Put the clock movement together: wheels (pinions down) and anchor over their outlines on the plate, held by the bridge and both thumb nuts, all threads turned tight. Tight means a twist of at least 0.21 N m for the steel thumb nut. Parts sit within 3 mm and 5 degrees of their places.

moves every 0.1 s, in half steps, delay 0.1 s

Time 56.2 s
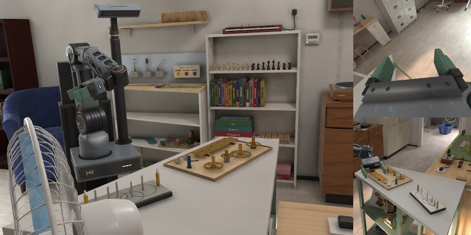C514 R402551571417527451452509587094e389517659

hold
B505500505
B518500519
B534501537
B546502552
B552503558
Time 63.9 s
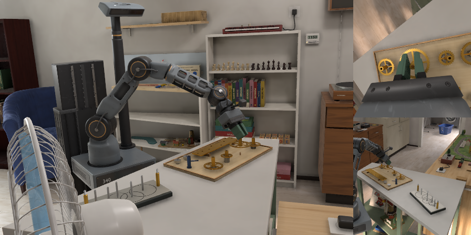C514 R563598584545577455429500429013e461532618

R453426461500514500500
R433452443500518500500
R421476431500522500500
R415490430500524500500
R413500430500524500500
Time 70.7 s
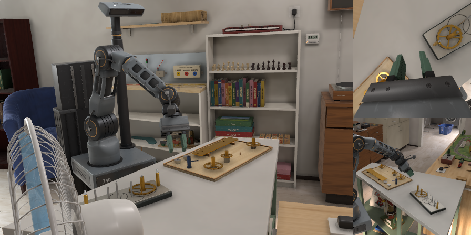C514 R503595533514578438403499477034e434520610

R591500571500474498500
R591500571502474498500
R584504566502476500500
R565516553500480500500
R546530536500486500500
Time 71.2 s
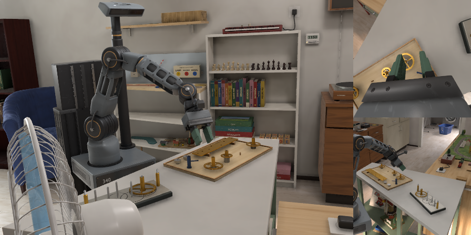C514 R526595551528578444411499455034e442523612

R522536517
R507532505
R500518500
hold
hold
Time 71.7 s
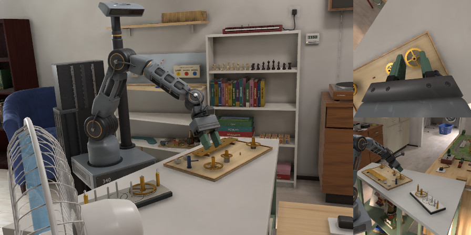C514 R531602554530578445413499452034e446524611

R500500500
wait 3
R501510494
R504524488
R506538487
R506546487
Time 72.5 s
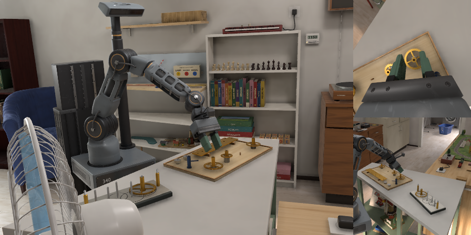C514 R531605553530578445413500451034e448526610

R503542490
R501532496
R500516500
hold
hold
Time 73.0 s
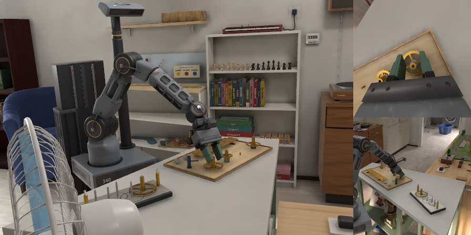C514 R532614551530578445413500451034e452528608

R498500500500500500466
hold
hold
hold
hold
hold
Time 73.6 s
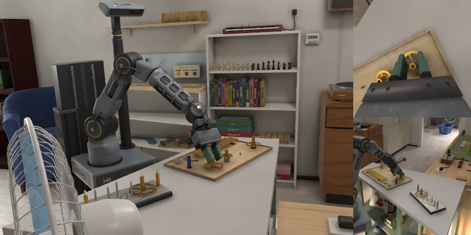C514 R532614551530578445413500451017e452528608

hold
hold
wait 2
R500486500
R500470500
R500442500
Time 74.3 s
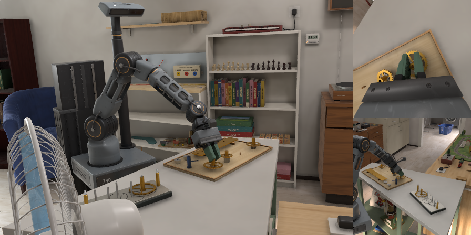C514 R532611551530578445413500452012e450527608

R498422498
R487404488500504498500
R473404476500508500500
R449426457500514500500
R427456442500520500500
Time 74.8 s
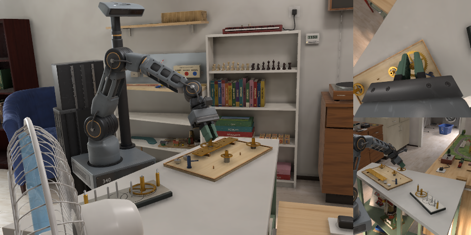C514 R526589547527578443410500456012e440522611

R414482432500524500500
R413494430500524500500
R413500428500524500500
R411500427500524502500
R411500427498526502500
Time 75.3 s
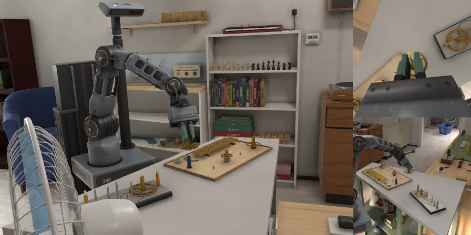C514 R503587528515578439403500476012e433520609

R411500429498526500500
R411500429500524500500
R411500429500524500500
R413500430500524500500
R413500430500524502500
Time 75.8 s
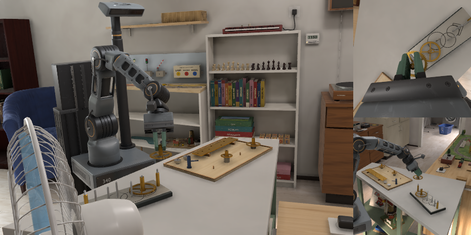C514 R479587509501578437400500498012e429520604

R415500430500524502500
R420504435498524500500
R438516451498518500500
R460530468500510500500
R482536485500506500500
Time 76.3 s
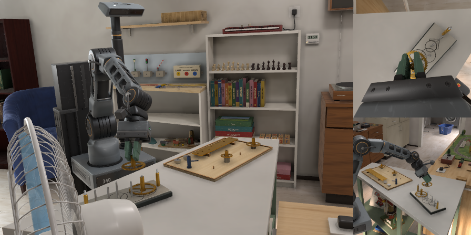C514 R461590495491578438401500515012e428523597

R493530495
R500518500
hold
hold
hold
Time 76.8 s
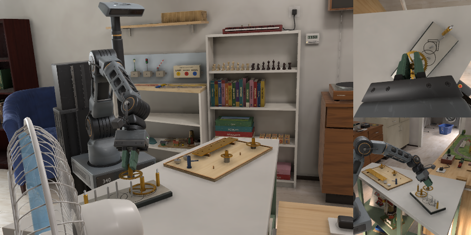C514 R460595494490578438401500517012e429523595

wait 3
R498506500
R496516499
R496522499
R498524500
R500534500
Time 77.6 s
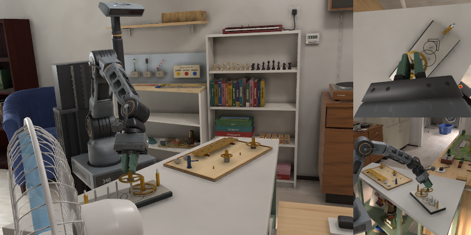C514 R460599494490578438401500517012e429524594

R500544500
R500546500
R500540500
R500530500
R500518502
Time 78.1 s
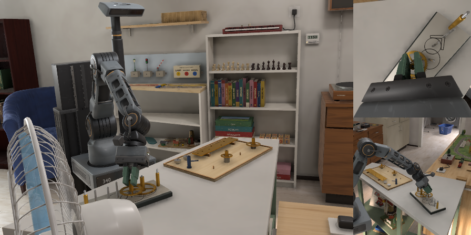C514 R460609494490578438401500517012e432526590

R500508502
hold
hold
R500500500500500502511
hold
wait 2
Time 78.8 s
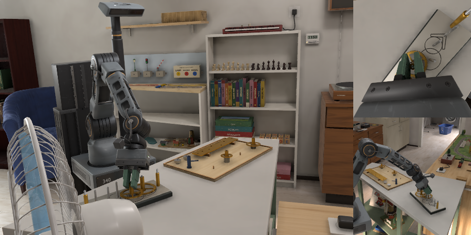C514 R460610494489578438401500517016e432527590

hold
hold
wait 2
R500488500
R500470500
R504444503
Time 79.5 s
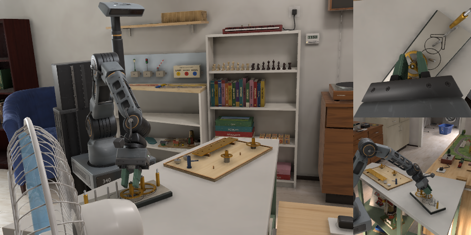C514 R460607494489577438401500517023e431526591

R511428512500496500511
R538436535500488500500
R565462559500482500500
R581486571500480500500
R583496576500478500500
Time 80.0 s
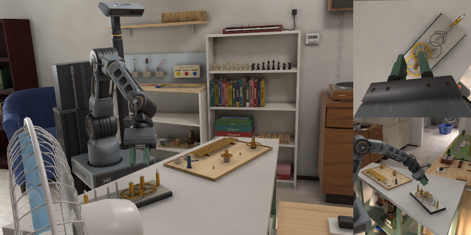C514 R471595505496577437400500506034e430522601

R584500578500478500500
R584502578500478500500
R584502578500478498500
R582500578500476498500
R584502578500476500500
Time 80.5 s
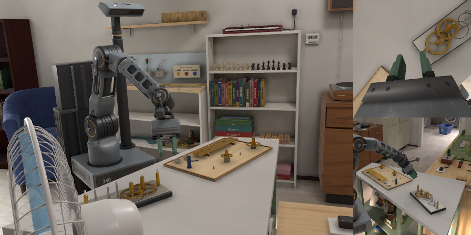C514 R494595526509577437401500485034e432520608

R584502578500476500500
R584502578500478500500
R584500578500478500500
R586500578500478500500
R584500578500476498500
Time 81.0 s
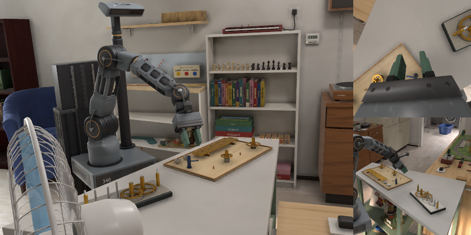C514 R516595546521577440406499466034e437521612

R584500578500476498500
R584502578500478500500
R584500578500478500500
R584500578500476498500
R584500578500476498500
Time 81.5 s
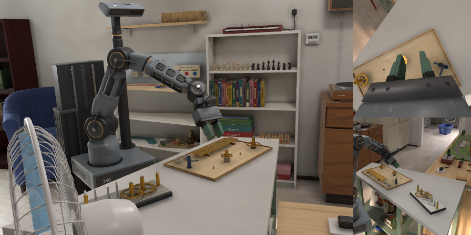C514 R538595567534576445415499447034e446524615

R584500578500476498500
R584500580500478500500
R584500580500478500500
R584502580500476498500
R584500578500476498500
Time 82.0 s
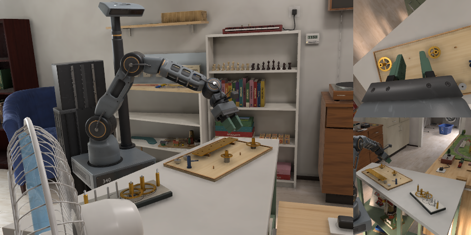C514 R561595588545576453428500431034e458530620

R582500578500478498500
R577504573500480498500
R559516554500484498500
R540528536500488500500
R520534517
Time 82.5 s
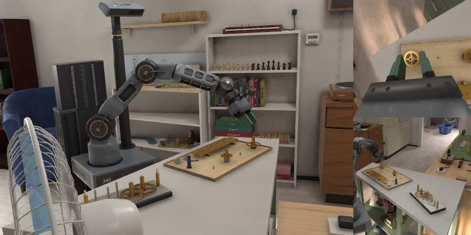C514 R578598605552576460440499420034e470540624

R507530505
R500518500
hold
hold
hold
hold
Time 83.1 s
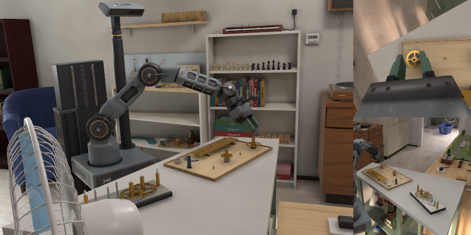C514 R579602605552576461440500420034e471541625

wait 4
R500500498
hold
hold
hold
R503510496
R505522493
R509538491
R509544493
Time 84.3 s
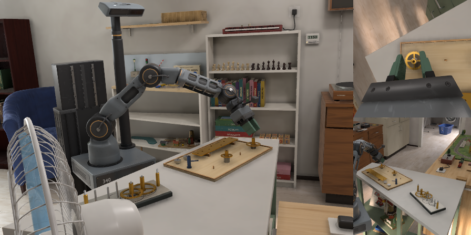C514 R580607604552576461440500420034e473543624

R507540495
R503530496
R498516500
hold
R500498500
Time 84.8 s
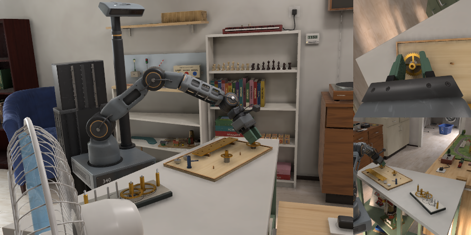C514 R581613603552576461440500420034e475546624

R500500500500500500465
R500500500
hold
hold
hold
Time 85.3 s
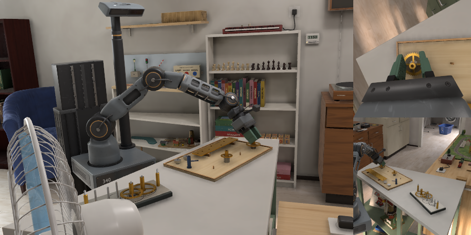C514 R581613603552576461440500420024e475546624

hold
hold
hold
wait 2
R500486500
R500470500
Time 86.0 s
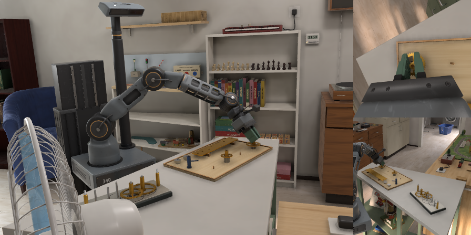C514 R581613603552576461440500420013e475545624

R500440500
R498416498
R486398486500504498500
R468404471500508500500
R442430452500514500500
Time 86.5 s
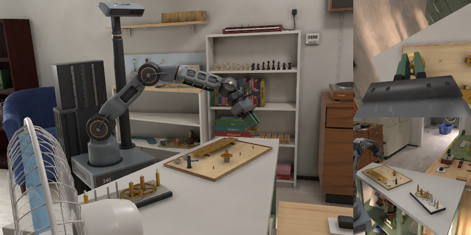C514 R578592601551576460438500421013e468538623

R422460435500520500500
R411484425500524500500
R409494423500524500500
R409500423500524502500
R407500423500524502500
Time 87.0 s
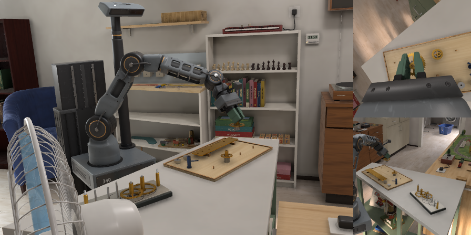C514 R556586582543576451424500435013e453527619

R407502423498524500500
R407502423498524500500
R407500425500524500500
R407500425500526502500
R407500423500526502500
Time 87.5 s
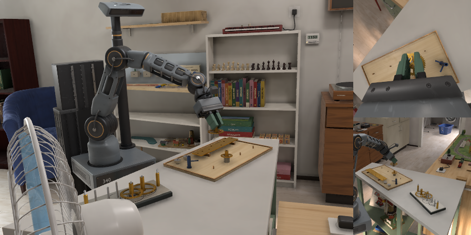C514 R531586562531575442412500453013e439521616

R409502423500524500500
R407500423500524500500
R407500425500524500500
R409500425500524502500
R409500425500524502500
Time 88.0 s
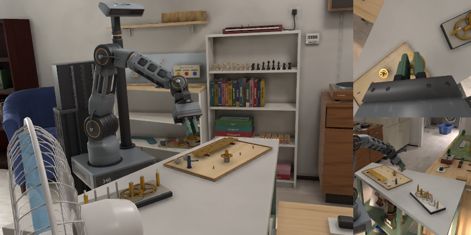C514 R507586542518576437404500473013e430519615

R409500425500524500500
R409498425498524500500
R409500425500524500500
R409500425500524500500
R409498425500524500500
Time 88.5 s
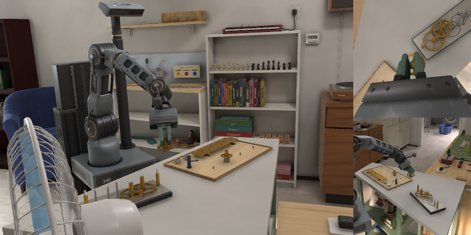C514 R483586523505576435400501494013e425518612

R409498425498524502500
R409500425500524502500
R411500425500524500500
R411500427500524500500
R417504430498522502500
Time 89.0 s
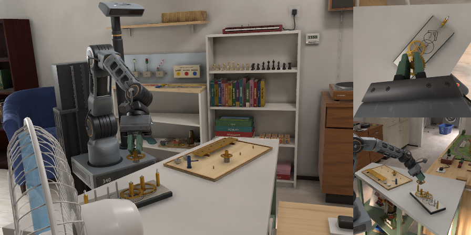C514 R459586504490576436401500515013e424519605

R435516445498518502500
R456530464500512500500
R478536481500506500500
R493532493
R500520500
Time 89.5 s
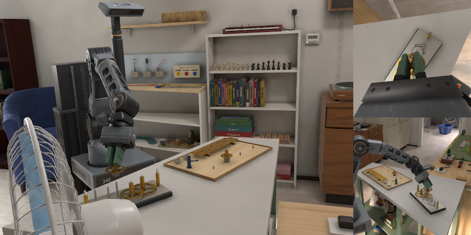C514 R448593495484576437403500525013e425522598

hold
hold
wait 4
R498508498
R498516498
R498522500
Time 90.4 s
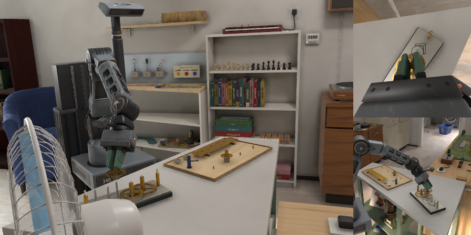C514 R448595495484576436403500524013e426522597

R500524500
R500534500
R500544500
R500546500
R500540500
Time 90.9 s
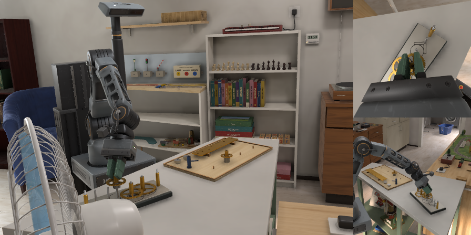C514 R448604495484576436403500524013e427524593

R500528500
R500518500
hold
hold
R500500500
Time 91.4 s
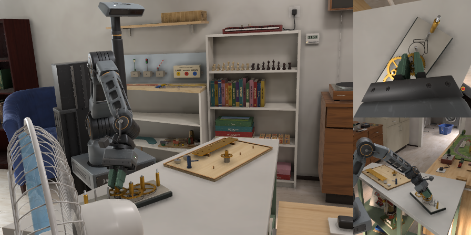C514 R448610495484576437403500524013e428525592

hold
R500500500500500500510
R500500500500500500509
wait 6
R500488500
R500472500
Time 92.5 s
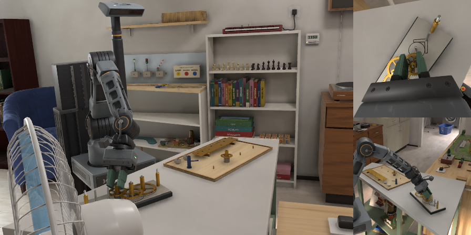C514 R448610495484576437403500524022e428525592

R502444502
R509426507500498500512
R537434527500490500500
R564458549500484500500
R583480562500478500500
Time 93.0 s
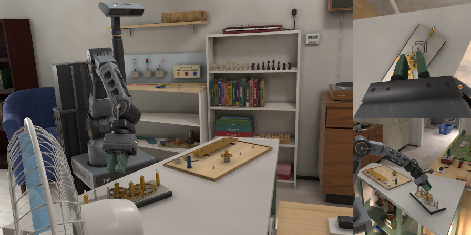C514 R453595499487576436402500520023e426521601

R588494566502476500500
R590500569502476500500
R590502569502476500500
R587502570500476500500
R590502569500476498500
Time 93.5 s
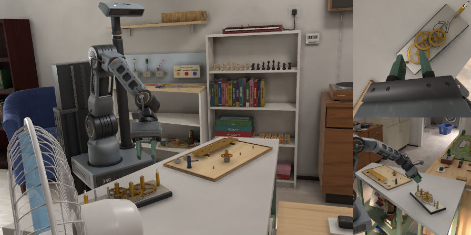C514 R476594516500576435400499499034e428519609

R590500569502474498500
R590502569502474500500
R590502569502476500500
R589502571500476500500
R590500569500476498500
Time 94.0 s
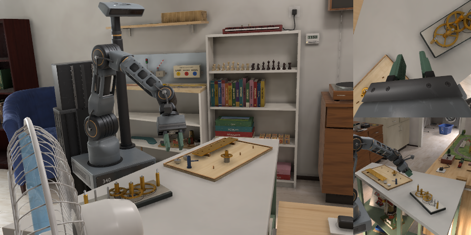C514 R500594535514576437403499477034e432519612

R590500569502474498500
R590502569502474500500
R589500571500476500500
R589500571500476500500
R590500569502476500500
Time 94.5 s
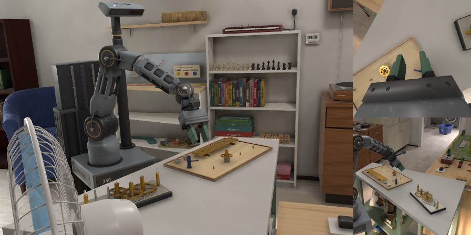C514 R524594553528576442410499456034e440521614

R588502566502476500500
R580504563502476500500
R562518549500482498500
R540530532500488498500
R520536515
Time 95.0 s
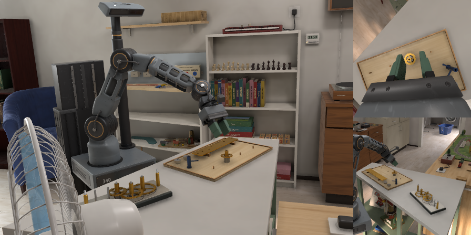C514 R543596569538577448420499440034e449525615

R505530505
R500518500
hold
hold
hold
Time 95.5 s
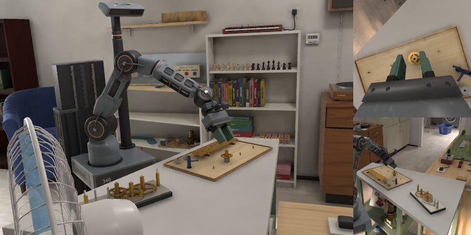C514 R545601570539577449421500439034e451526615

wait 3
R503510494
R505524491
R508538487
R508544489
R505540493
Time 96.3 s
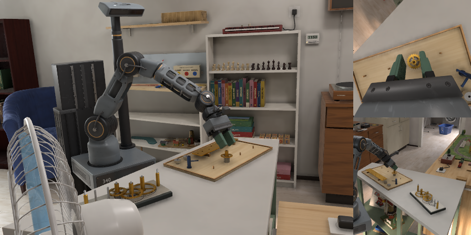C514 R546608568539577449421500439034e455529613

R503532496
R500516498
hold
hold
R498500502500500500466
hold
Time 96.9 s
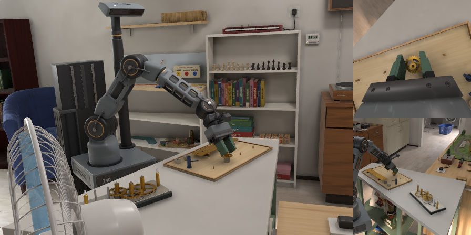C514 R547613567539577449421500439034e457530612

R500500500
hold
hold
hold
hold
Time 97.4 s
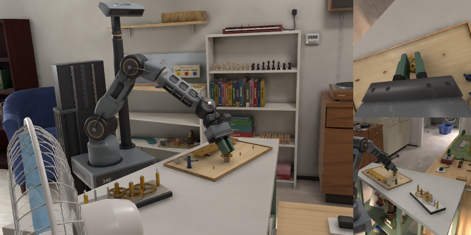C514 R547613567539577449421500439013e457530612

hold
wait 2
R500486500
R500468500
R500440500
R498418498
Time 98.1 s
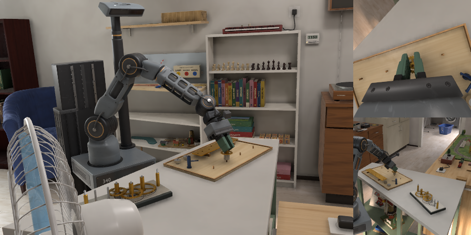C514 R547606567539577449421500439013e455529613

R487402488500504500500
R469404476500508500500
R444428454500514500500
R424458437500520500500
R413484430500524500500
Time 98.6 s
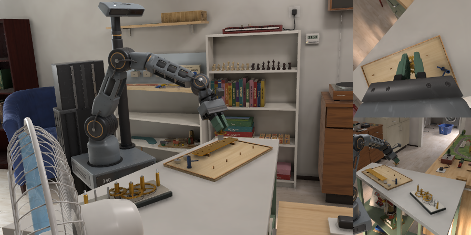C514 R536586559534577446415500447013e443523614

R409494429500526500500
R407500427500526502500
R407500427500526502500
R409500427500524500500
R409500427500524500500
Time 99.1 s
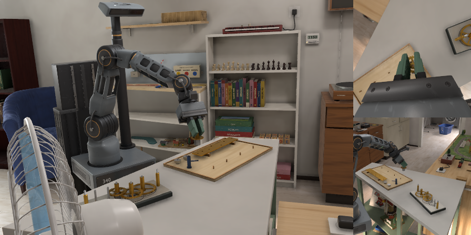C514 R512586540521577440406500467013e433520612

R409500427500526500500
R409500427498526502500
R409498429498524502500
R407498429500524500500
R409500429500526500500
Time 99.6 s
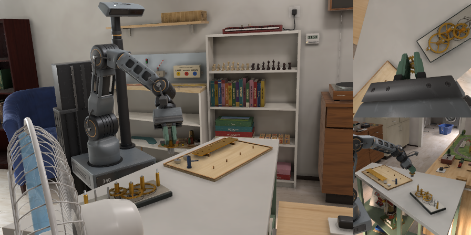C514 R487585521507577437401500489013e428519610

R409500427500526500500
R409500427500526500500
R409498427500524500500
R411500429498524502500
R411500429498524502500
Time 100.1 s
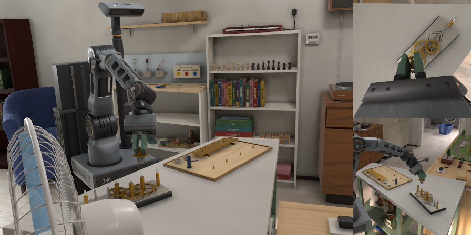C514 R463586502493577437401500511013e426520603

R413500430500524500500
R416504434500524500500
R436518449500518500500
R458530466500512502500
R478534483
